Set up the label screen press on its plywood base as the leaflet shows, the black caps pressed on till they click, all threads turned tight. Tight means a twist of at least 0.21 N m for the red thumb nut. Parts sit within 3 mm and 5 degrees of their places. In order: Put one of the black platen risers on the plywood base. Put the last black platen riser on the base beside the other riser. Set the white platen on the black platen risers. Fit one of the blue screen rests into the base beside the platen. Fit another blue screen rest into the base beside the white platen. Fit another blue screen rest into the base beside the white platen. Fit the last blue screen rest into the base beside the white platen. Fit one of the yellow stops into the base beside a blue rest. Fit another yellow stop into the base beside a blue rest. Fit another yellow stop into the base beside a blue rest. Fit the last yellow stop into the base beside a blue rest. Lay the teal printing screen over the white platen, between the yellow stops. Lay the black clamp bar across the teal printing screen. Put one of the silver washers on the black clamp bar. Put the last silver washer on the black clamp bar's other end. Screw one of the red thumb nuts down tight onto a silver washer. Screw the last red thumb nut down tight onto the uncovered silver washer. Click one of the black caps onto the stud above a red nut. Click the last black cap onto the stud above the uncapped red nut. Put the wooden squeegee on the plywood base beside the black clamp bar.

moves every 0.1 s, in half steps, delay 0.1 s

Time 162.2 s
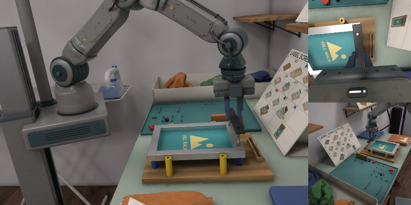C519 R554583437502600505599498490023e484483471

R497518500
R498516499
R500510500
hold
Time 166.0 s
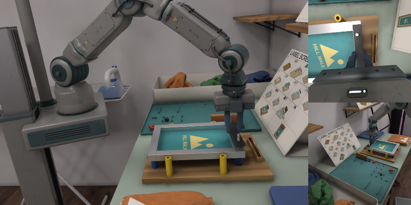C519 R553594437503600509600498491023e487489467

hold
R497506503
R496504505
R496504502
R497502497
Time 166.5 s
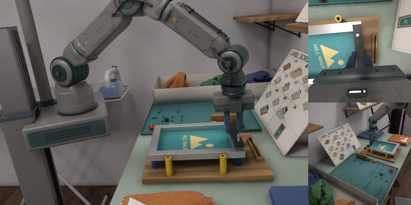C519 R553594437503599511600498490023e486488467

R498502496
R500500494
R501500496
R504500495
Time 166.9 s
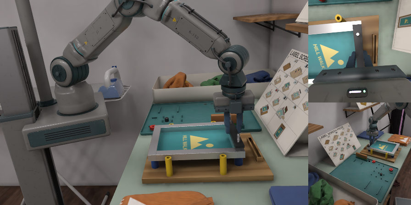C519 R553595437503599511600498491023e486489466

hold
R504500498
R506500500
R504500501
R503500503
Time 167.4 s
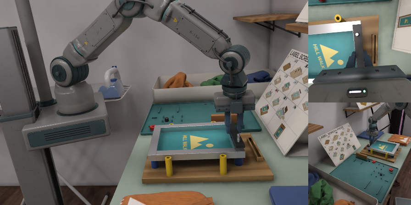C519 R553595437502599511600499490023e487489466

hold
R502500504
R499502504
R497502503
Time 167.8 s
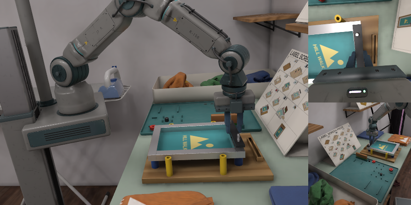C519 R553594437503599511600498490023e487489467

R497502500
R498502499
R500504497
hold
R501506498
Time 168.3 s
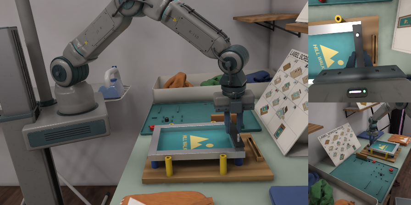C519 R553595437503599511600498491023e487489467

hold
hold
hold
R497504497
R494504498
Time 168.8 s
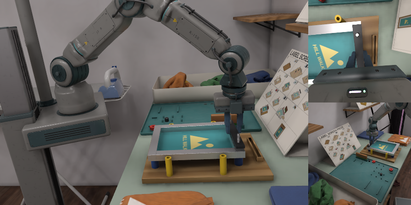C519 R553595437503599511600498491023e487489466

R495504496
R500504494
R501502493
R504502493
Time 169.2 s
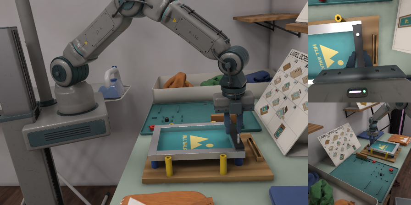C519 R553595437503599511600498491023e487489466

R505502497
R507502498
R506502500
R506502502
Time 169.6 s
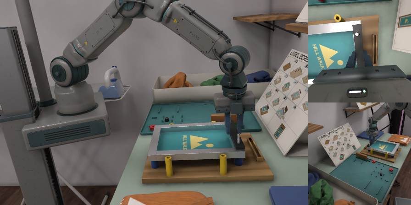C519 R553595437502599511600499490023e487490466

R505502504
R503502505
R500502506
R499502504
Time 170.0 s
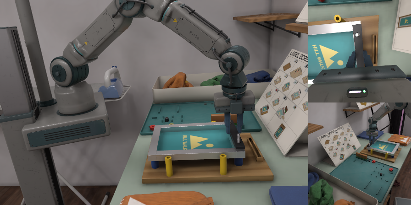C519 R553595437503599511600499490023e487489467

R497504503
R494504500
hold
R495502496
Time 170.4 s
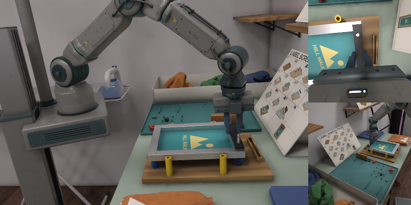C519 R553595437503599511600498490023e487489467

R500502497
R503504497
hold
R503502500
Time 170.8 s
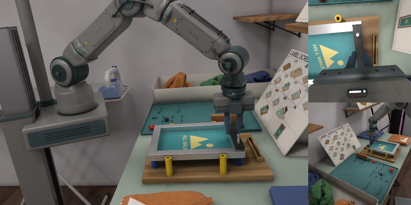C519 R553595437503599511600498491023e487489467

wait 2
R501500498497500500517
R501494498
R500466503
R499436513498500499484
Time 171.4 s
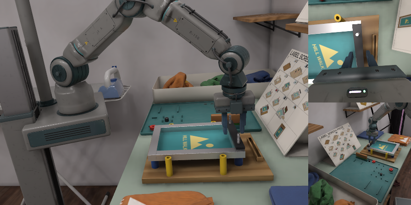C519 R553595437502599510600499491040e487489467

R503428548
R505442585499500502500
R509476611497500503500e492466557
R511508621496500502500e499480558
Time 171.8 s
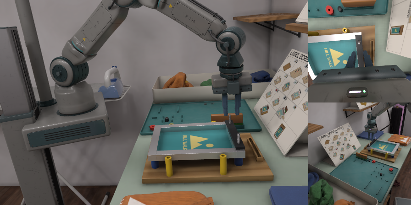C519 R554581447503600509600498491024e483480475

R511522624
R509524626497500500500
R509522626497500500500
R508522624497500500500
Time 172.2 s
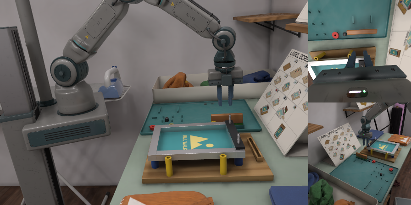C519 R556585474502600507600499491024e483477488

R509524623
R511524624497500500500
R511524624
R509522626497500500500
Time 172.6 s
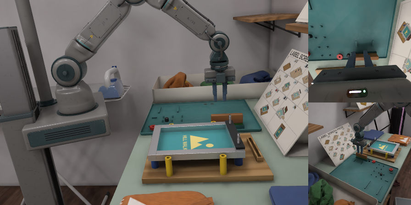C519 R558590501502600505600499491024e486479503

R509522623497500500500
R509524623497500500500
R511524624
R509522623497500500500
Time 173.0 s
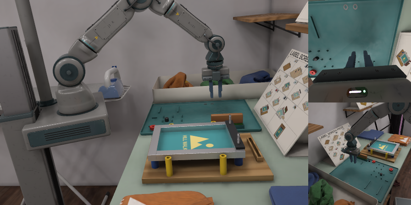C519 R560595529501600502600499491024e488485519

R509522620
R509522611497500500500e511548555
R505526579e509542538
R504528544
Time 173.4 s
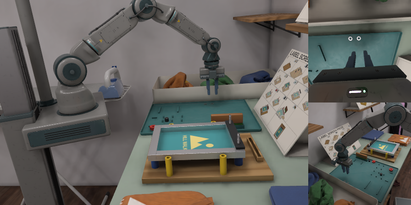C519 R562600555501600500600499491024e490495533

R503520518
R500510506
R499504502
hold
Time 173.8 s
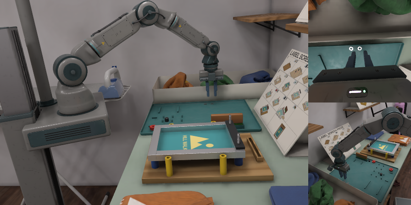C519 R563604561501600500600499491024e491499536

R500500500
hold
R501504498
R501524496500498500500
R501544496
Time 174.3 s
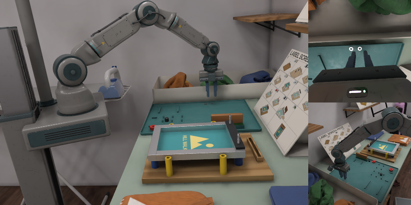C519 R563605561501600500600499491024e491500536

R500546497
R500534500
R500520500
R500510500
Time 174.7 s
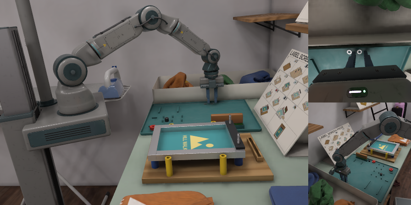C519 R563613560501600500600499492024e493505537

hold
hold
R501500498500500500476
hold
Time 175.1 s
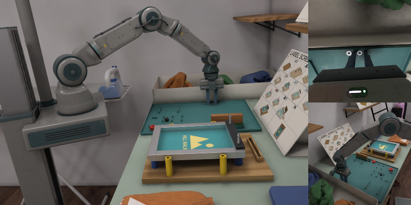C519 R563615561501600500600499492024e494505537

hold
hold
hold
hold
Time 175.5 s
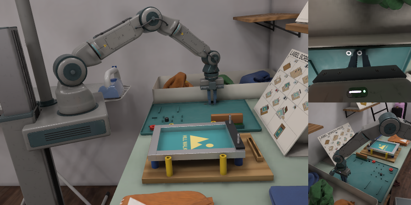C519 R563615560501600500600499492014e494506537

R498478487
R497456470
R493452432
R492464397
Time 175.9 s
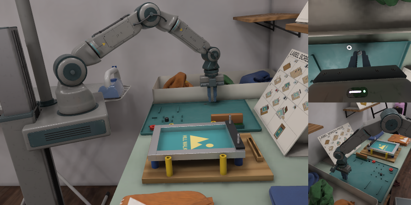C519 R562609556501600500600499492014e492501535

R491470380
R489468379
R488468380
R489468379
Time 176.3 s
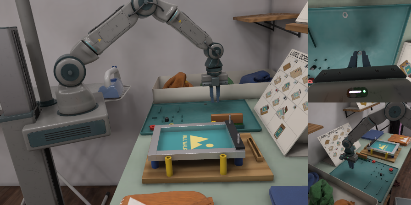C519 R560602530501600500600499492014e491490522

R491470377
R492468379e491472431
R491468380
R489470379
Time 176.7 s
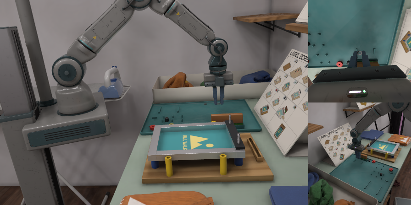C519 R559595503501600500600499492014e488483508

R489470379
R489468379499498502500
R491468380
R491468380
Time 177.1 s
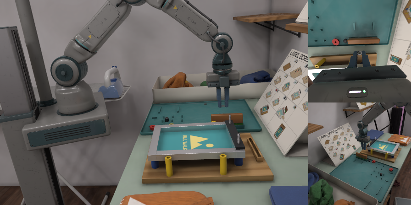C519 R556588476501600500600499493014e486479494

R489470379
R489470379
R489470379
R491470380
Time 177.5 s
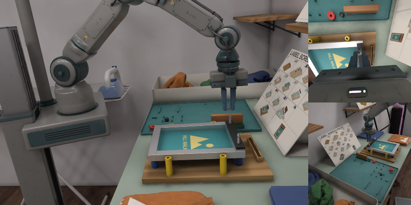C519 R554581450500600500600500493014e483478482

R491470380e492516437
R491474386
R491494401
R494514425
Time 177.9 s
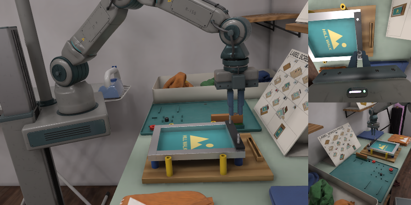C519 R552575424500600500600500493014e482482469

R497530455
R500534479
R501528493
R498520499
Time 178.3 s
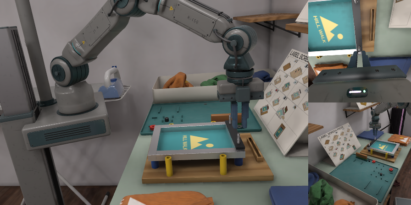C519 R551582415500600500600500493014e484488462

R499510502
hold
hold
R500500500
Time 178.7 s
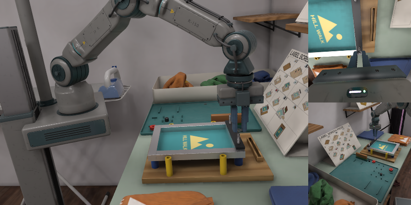C519 R551584415500600499600500493014e485489462

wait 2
R498508499
R497514500
R499518502
R499516502
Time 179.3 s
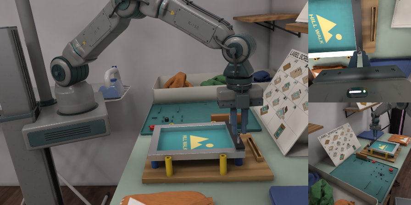C519 R551586415500600499600499493014e485490462

R499510502
hold
hold
hold
R500516500
